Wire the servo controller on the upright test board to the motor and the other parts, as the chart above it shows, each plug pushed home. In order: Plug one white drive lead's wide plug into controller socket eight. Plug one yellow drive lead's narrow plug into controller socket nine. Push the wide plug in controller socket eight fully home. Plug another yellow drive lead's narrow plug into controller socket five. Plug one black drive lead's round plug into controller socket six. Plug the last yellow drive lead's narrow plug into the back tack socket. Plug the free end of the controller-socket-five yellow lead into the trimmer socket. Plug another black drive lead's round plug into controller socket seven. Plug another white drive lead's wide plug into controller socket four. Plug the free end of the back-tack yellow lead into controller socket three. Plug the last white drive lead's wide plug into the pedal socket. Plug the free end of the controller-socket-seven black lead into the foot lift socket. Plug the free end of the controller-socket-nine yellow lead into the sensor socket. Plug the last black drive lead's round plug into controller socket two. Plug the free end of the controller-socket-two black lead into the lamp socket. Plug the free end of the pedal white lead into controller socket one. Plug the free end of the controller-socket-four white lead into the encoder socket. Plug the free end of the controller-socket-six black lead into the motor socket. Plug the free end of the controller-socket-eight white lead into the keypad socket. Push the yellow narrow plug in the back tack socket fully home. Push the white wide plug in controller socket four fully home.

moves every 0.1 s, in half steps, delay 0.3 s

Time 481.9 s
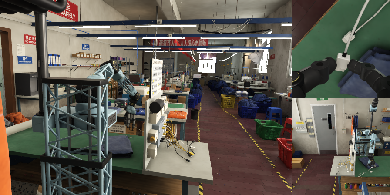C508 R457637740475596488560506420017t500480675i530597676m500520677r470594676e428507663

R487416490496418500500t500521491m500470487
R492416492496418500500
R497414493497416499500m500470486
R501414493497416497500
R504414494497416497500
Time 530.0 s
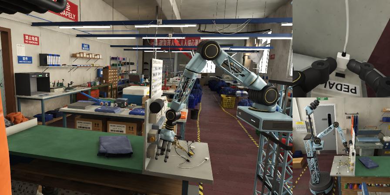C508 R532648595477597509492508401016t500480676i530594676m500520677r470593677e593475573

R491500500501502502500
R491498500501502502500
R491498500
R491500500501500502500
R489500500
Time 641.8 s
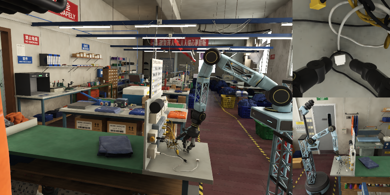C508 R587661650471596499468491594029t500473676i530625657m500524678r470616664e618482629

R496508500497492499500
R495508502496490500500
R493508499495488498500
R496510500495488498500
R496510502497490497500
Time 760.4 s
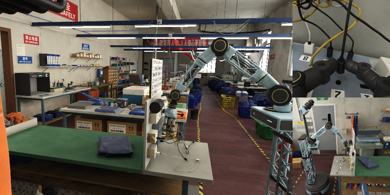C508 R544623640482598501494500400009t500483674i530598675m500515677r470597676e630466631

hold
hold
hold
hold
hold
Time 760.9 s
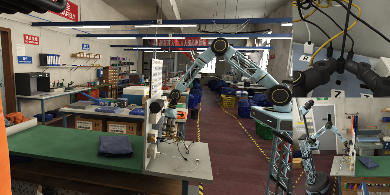C508 R544623640482598501494500400008t500483674i530598675m500515677r470597676e630466631

hold
R498500501501500502500
R496498500501500506500
R494498501501500508500
R492498501502502510500
R492498501500502511500
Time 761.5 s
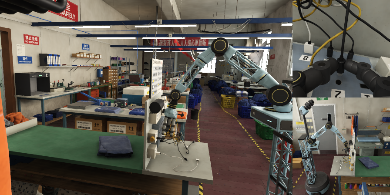C508 R544623640480598501494500400008t500483674i530598675m500514677r470597676e630465631

R492498501500500511500
R493498503
R495500502
R494500501
R494500501
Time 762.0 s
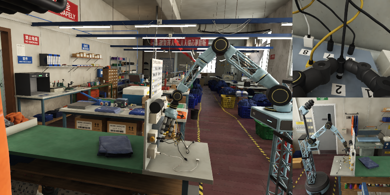C508 R542622641472596502493500400008t500483674i530598675m500514677r470597676e631464631

R494498501
R496500502
R496500502i500499500m500479489
R496500502t500515494m500478489
R496500500t500495503i500527481m500507505r500528481
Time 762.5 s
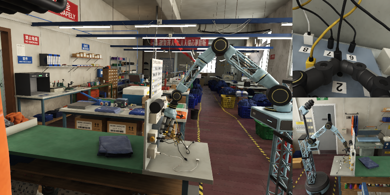C508 R540622641472596502493500400000t500488673i530598675m500505673r470597676e631465631

Rt500498503m500504505
R500500500t500500502m500502503
Rt500502501m500498501
R500500500t500504500
Rt500504500
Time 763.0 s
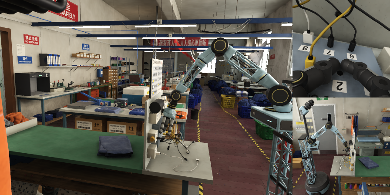C508 R539623641472596502494500400000t500486675i530622659m500509678r470623659e630465631

Rt500503499i500500501m500495498
Rt500508497i500498502m500486494r500498502
R506496499t500503498i500498502m500493496r500498501
R512494497t500493499i500499500m500507499r500499500
R522488495t500485500i500502499m500517500r500502498
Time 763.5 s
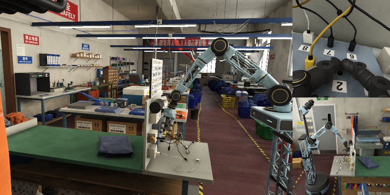C508 R539623641472596502494500400000t500488676i530624657m500507678r470624657e630466631

R530482493499500498500t500497501m500503501r500503497
R542474492499502494500t500500501m500502501r500503497
R552466490499506487500t500500501m500501500r500505496
R559458490497508484500t500495500m500507500r500505496
R562452492497508479500t500491500m500510500
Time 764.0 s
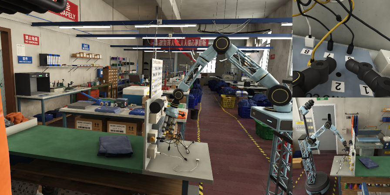C508 R546619640474597502493500400010t500481676i530625657m500515678r470619662e634460630

R567450494497508477500t500489499m500511500r500503497
R568448492496508476500t500499500m500499500
R570446491496508476500t500499500m500500501
R570444491495508474500t500497500m500502500
R573440492495508474500t500493500m500508500
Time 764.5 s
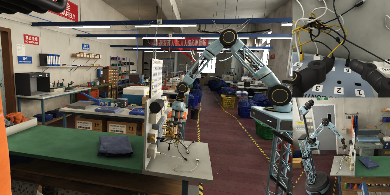C508 R564606638491600501486500401029t500473676i530625657m500525678r470624658e644449626

R576438493495508474500t500490500m500510500
R574438494495506474500t500489500m500511500
R567444494494506476500t500488500m500512500
R550458495494504481500t500488500m500512500
R533472496496502486500t500488500m500512500
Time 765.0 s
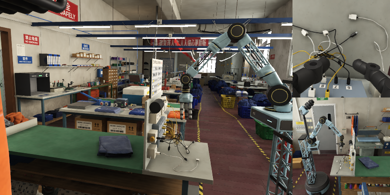C508 R584590636512599498479500402045t500465676i530625657m500533678r470624657e656440623

R516486497499502492500t500488500m500511500
Rt500487500m500511500
Rt500487500m500511500
R500500500499500498500t500487500m500512500
Rt500488500m500512500
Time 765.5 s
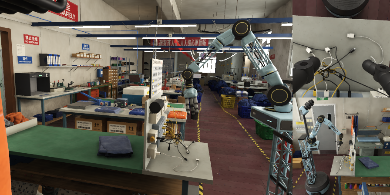C508 R592584635521598495477500403080t500448676i530625657m500551679r470624657e660437621

Rt500488499m500512499
Rt500488499m500511499
Rt500488500m500510500
Rt500491500
Rm500503500
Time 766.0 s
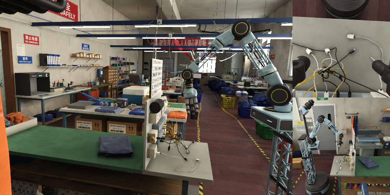C508 R592584635522597495477500403116t500430676i530625657m500569678r470624657e660437622

Rt500499500
Rt500504500
R497506499501500502500t500510500m500497500
R494516496501498506500t500512500m500493500
R485536491503496512500m500490500
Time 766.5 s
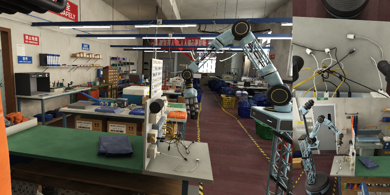C508 R592584635522597495477500403129t500423676i530625657m500575678r470624657e660437622

R479554487504494520500t500506500m500489500
R474564485506494524500t500504500m500489500
R473568483505494526500t500505500m500489500
R472570482505492526500t500506500m500495500
R473572483506492528500t500508500m500495500
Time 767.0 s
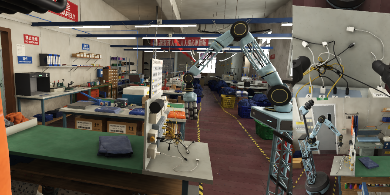C508 R587595633510599498480500402104t500435676i530625657m500562678r470624657e657439622

R471570484506492528500t500497500m500498500
R473566483503492527500t500503500i500497503m500487499r500497503
R479552487503494521500t500499500i500500499m500498500r500501500
R488536492502496514500t500504500i500500499
R493518494502498510500t500505500r500501499
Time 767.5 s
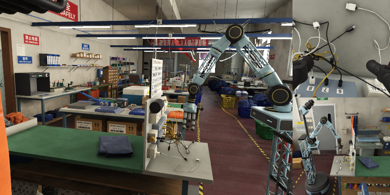C508 R579613629487599502487500401091t500439676i530624657m500552678r470624657e648446622

Rt500503500i500503497m500497500
R500500500t500510500i500501499m500484499r500497502
Rt500501500i500505495m500501500r500501499
Rm500500501
R497504503499498498500t500501499m500500501
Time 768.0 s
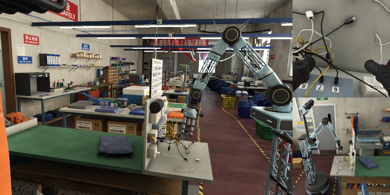C508 R577618627480598502489500401084t500443676i530620661m500550678r470623658e644448620

R491512510498494496500t500505500m500492500
R483524521499490494500t500509500m500490499r500503497
R473534529499484492500t500511500m500489499
R470540531498482490500t500512500m500489500
R471542533500482491500t500512500m500489500
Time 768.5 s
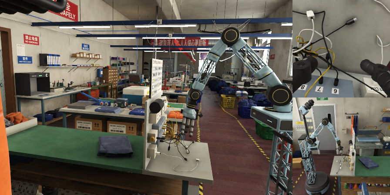C508 R575621630482598501493500400068t500449676i530619662m500541678r470622659e642451624

R478540525501486493500t500512500m500495500e469542524
R485538515500490496500t500512500m500496500e473536514
R490534507t500504499i500505496m500493498r500503498e477530508
R495532502t500501500i500506495m500499500r500503497
R497532499t500502500m500500501r500503497
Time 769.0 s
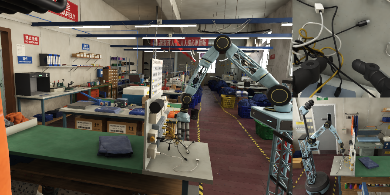C508 R569632636490599499507500400039t500466676i530619662m500529678r470621660e634463634

R497530499t500505499i500502498m500495499r500501499
R497524499t500501500i500501499m500501500r500501499
R498516501t500502500m500501500
R500508500
hold
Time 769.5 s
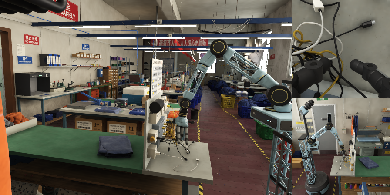C508 R568640637490599499508500400031t500470676i530624658m500524677r470624657e630468635

hold
Rt500501500
R500502500t500502500m500499500
R502506499506500499500t500505500m500496500
R504510498515500500500
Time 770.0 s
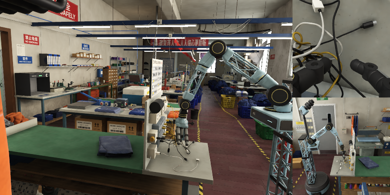C508 R567641637490599499508500400032t500471676i530624657m500526678r470625657e628470634

R505512496520500502500t500501500m500498500
R505512496522500501500t500505499i500498502m500492498r500497503
R504510498522500501500t500500501i500500499m500500501r500501500e467508390
R504512498522500501500t500504499i500499501m500494498r500498502e469514389
R505512498522500501500t500500501i500502498m500502501r500501499
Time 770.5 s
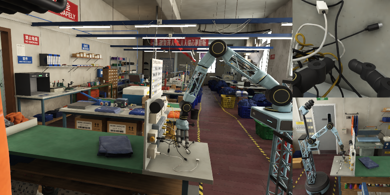C508 R568644637489599511508512401023t500475675i530624657m500521677r470624657e622470617

R505512498522500501500
R504512498522500501500t500498501i500503497
R504512500520500502500
R503508501516500502500i500503497m500501500
Rt500498501
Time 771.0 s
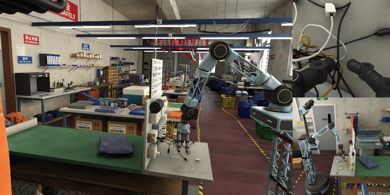C508 R569647637488595529508530405020t500478676i530623659m500521678r470623659e616475588

R503502501504502500500
Rt500498500
Rt500503500i500502498m500497500
R500500500t500505500m500495500
hold
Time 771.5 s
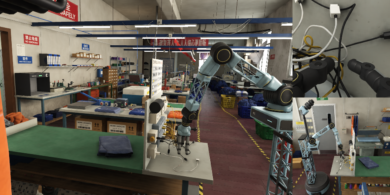C508 R570647637487592536507537407022t500477676i530622659m500521678r470623659e614479575

Rt500505500i500503497m500495500
Rt500505500m500495500
Rt500505500m500495500
Rt500506500m500495500
Rt500506500m500495500
